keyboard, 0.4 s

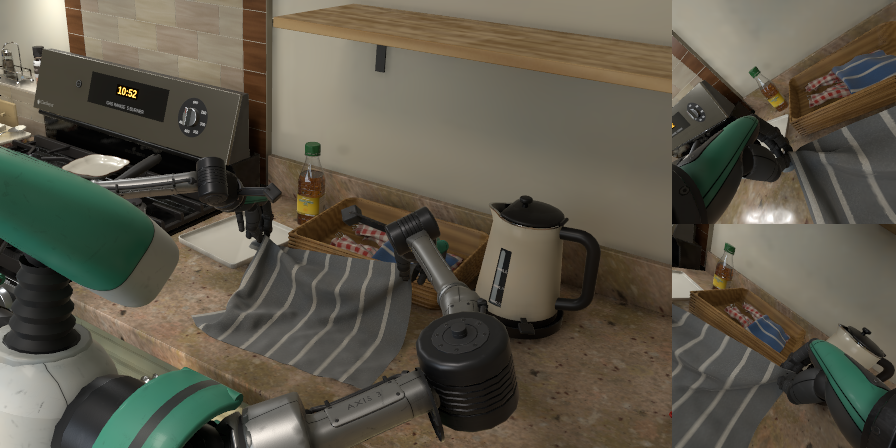R 146 595 1087, -5 96 28, 38 -25 89, 0, tips 15 49 121, 21 57 126, 4 56 125, -13 51 122, -28 53 109. L -121 615 1259, 13 98 18, -30 21 -93, 0, tips 14 -47 121, 22 -58 125, 4 -55 123, -13 -53 122, -27 -55 110. Base. Camera 1638, 2 42 91, 100 -4 0

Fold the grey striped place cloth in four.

R> d12 f11 w18 k1 j1 L> d11 f10 w17 k2 e1 j1
